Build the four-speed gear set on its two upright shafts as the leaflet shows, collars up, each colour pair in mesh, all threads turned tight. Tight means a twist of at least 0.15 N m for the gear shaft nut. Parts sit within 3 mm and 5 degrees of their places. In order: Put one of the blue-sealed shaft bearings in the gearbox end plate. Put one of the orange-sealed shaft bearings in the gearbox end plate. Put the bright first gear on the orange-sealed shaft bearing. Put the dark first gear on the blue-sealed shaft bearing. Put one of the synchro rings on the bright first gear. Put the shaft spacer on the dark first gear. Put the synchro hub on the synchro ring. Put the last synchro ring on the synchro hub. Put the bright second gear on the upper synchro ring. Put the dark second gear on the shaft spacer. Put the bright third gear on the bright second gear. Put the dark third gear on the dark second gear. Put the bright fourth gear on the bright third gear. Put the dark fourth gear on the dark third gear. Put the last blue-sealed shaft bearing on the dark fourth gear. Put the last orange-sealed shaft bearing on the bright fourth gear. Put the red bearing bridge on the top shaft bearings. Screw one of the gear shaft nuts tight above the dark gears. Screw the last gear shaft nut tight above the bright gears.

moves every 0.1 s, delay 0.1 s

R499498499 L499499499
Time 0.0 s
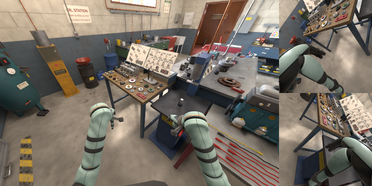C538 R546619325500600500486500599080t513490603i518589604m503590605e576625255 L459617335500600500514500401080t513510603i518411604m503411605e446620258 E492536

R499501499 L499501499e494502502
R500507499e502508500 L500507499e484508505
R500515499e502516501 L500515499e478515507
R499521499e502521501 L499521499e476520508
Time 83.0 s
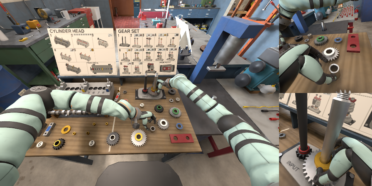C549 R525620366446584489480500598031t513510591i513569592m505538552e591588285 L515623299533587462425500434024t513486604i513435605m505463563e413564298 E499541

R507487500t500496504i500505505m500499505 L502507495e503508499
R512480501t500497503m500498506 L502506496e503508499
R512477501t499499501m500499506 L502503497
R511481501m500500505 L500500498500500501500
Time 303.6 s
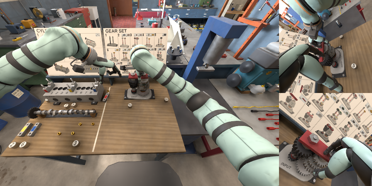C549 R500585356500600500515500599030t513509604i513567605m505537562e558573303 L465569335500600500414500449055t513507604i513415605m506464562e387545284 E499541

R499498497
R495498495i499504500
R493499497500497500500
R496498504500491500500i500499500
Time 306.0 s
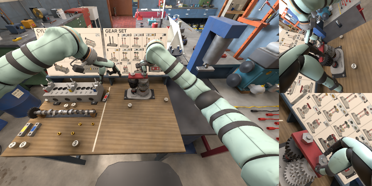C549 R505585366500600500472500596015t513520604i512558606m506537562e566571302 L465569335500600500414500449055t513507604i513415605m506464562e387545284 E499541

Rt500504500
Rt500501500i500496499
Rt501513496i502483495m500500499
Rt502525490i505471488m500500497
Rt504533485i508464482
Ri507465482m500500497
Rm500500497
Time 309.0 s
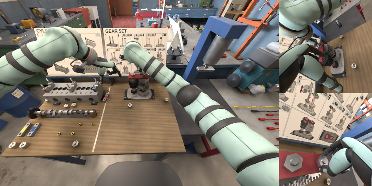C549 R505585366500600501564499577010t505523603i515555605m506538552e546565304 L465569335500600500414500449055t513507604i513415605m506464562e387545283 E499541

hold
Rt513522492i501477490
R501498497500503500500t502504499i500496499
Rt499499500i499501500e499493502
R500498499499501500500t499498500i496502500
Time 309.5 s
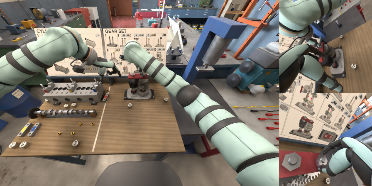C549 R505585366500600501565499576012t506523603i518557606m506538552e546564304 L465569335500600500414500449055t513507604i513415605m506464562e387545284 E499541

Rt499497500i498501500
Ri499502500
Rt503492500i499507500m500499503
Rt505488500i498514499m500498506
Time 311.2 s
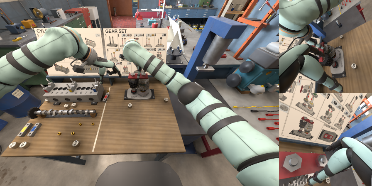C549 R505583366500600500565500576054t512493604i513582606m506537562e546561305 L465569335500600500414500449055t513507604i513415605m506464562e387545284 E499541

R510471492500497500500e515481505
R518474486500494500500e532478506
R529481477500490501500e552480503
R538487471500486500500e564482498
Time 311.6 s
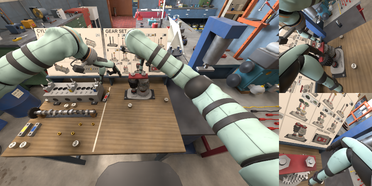C549 R510573363500600501560499580054t512493604i513582606m506537563e561553307 L465569335500600500414500449055t513507604i513415605m506464562e388545284 E499541

R542490468499485500500e565482491
R542493467498485500500e561485485
R541494467498484500500e558495479
R539496469498484500500
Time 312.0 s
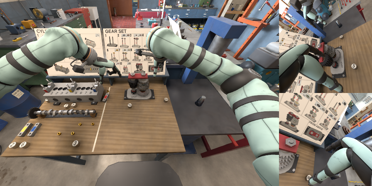C549 R528569349500600501540499592054t512493604i513582606m506537563e589547300 L465569335500600500414500449055t513507604i513415605m506464562e387545284 E499541

R537498472498486500500
R532499475499488500500
R525499480499491499500
R517499487499494499500e516509487
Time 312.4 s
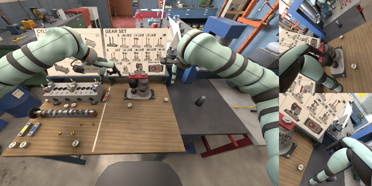C549 R542569338499600501521499598054t512493604i513582606m506537563e605551290 L465569335500600500414500449055t513507604i513415605m506464562e387545284 E499541

R508499494
hold
hold
hold
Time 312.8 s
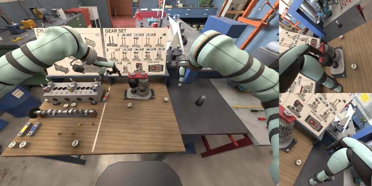C549 R546568335500600500517500599054t512493604i513583606m506537563e607552288 L465569335500600500414500449055t513507604i513415605m506464562e387545284 E499541

R500498498
hold
hold
hold
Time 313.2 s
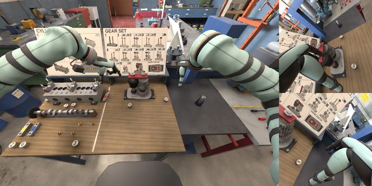C549 R546568335500600500517500598054t512493604i513583606m506537563e607552288 L465569335500600500414500449055t513507604i513415605m506464562e387545284 E499541

hold
hold
hold
hold
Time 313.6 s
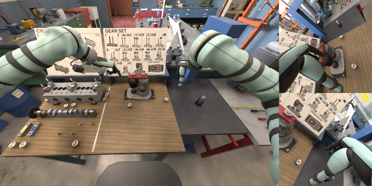C549 R546568335500600500517500598054t512493604i513583606m506537563e607552288 L465569335500600500414500449055t513507604i513415605m506464562e387545284 E499541

hold
hold
hold
hold
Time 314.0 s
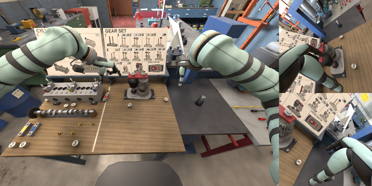C549 R546568335500600500517500598054t512493604i513583606m506537563e607552288 L465569335500600500414500449055t513507604i513415605m506464562e387545284 E499541

done
